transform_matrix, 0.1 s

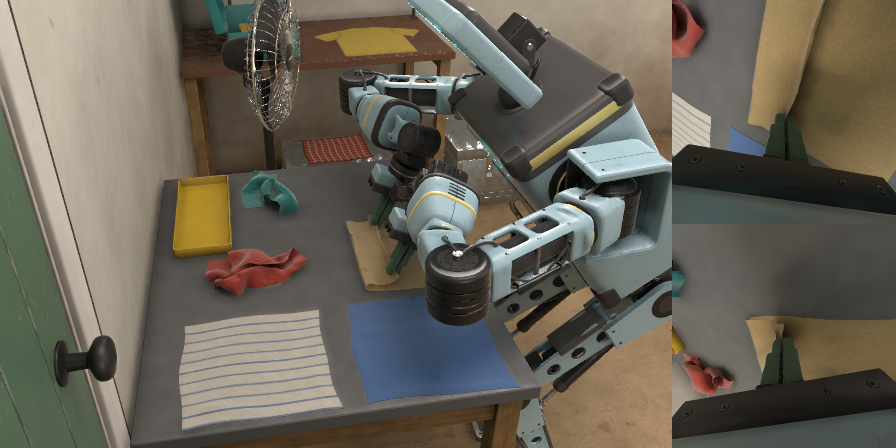R 406 -103 786, 43 0 -90, -90 -1 -43, 2. L 414 87 785, 44 1 -90, -90 0 -44, 2. Base. Camera 692 1115 1554, -13 -84 -53, -99 17 -2
right matrix: 0.004 -0.902 0.432 0.406 -1.000 -0.006 -0.004 -0.103 0.006 -0.432 -0.902 0.786; gripper: 0.002
left matrix: 0.008 -0.897 0.443 0.414 -1.000 -0.003 0.011 0.087 -0.008 -0.443 -0.897 0.785; gripper: 0.002
base: 0.000 0.000 0.000

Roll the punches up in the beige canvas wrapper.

right matrix: 0.003 -0.901 0.433 0.406 -1.000 -0.006 -0.005 -0.103 0.006 -0.433 -0.901 0.786; gripper: 0.003
left matrix: 0.008 -0.896 0.443 0.414 -1.000 -0.003 0.012 0.087 -0.009 -0.443 -0.896 0.785; gripper: 0.016
